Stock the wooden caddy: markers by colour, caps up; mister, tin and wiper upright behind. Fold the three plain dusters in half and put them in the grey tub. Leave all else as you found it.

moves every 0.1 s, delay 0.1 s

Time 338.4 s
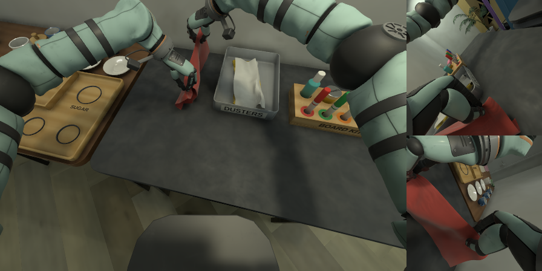C562 R495580379509593537403500523000t514537602i518547604m503549604e560541303 L484595342505600502403505523000t512472604i514459605m503462605e409553297 E500549

R500498498
hold
R500498498
hold
hold
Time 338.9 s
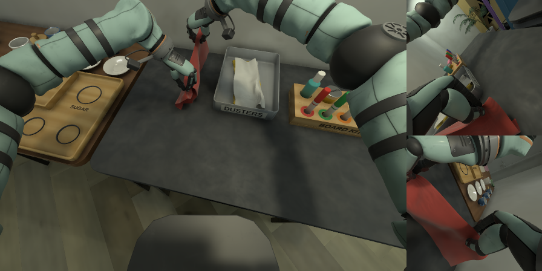C562 R494580379509593537403500523000t514537602i518547604m503549604e560541303 L484595341505600502403505523000t512472604i514459605m503462605e409553297 E500549

hold
hold
R500494497 L500497499502499499500
R500490496502500500500 L500494499503499499500
R500486496503500500500 L500492498504500499500
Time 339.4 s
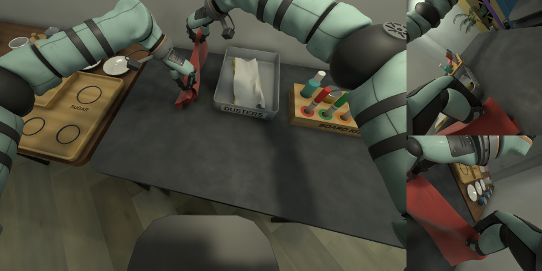C562 R494580379509593537403500523000t514537602i518547604m503549604e560541303 L484595342506600503403505523000t512472604i514459605m503462605e408553297 E500549

R500483495504500499500e502490499 L501490498506500498500
R500479494505500499500e503487499 L501489498507500498500
R500476493505500499500e505487498 L501488499508500498500
R499475491505500499500 L501487499508499498500
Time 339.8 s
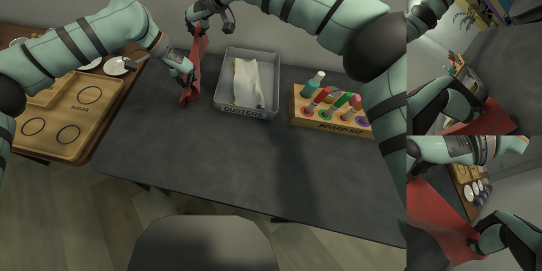C562 R494573378510590542403500523000t514537602i518547604m503549604e563536303 L484591342508599511403505523000t512472604i514459605m503462605e406552296 E500549

R499474490505500499500 L501487499508499497500
R499473490506500498500 L501487499508500497500
R499474490506500498500 L501488499508500498500
R499476491505500499500 L501488500507500498500
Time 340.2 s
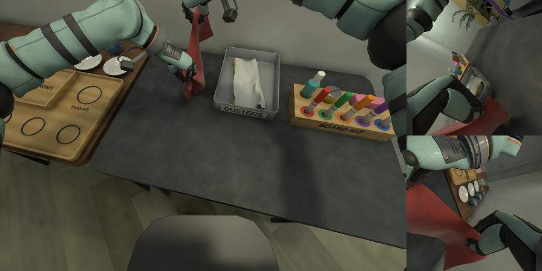C562 R493562375512586550403500523000t514537602i518547604m503549604e566529302 L485586342512596524403506523000t512472604i514459605m503462605e402551294 E500549

R499479492505500499500 L501489499506500498500
R500483493504500499500 L501492499505499498500
R500486494503500499500 L501493499504499498500
R500491496
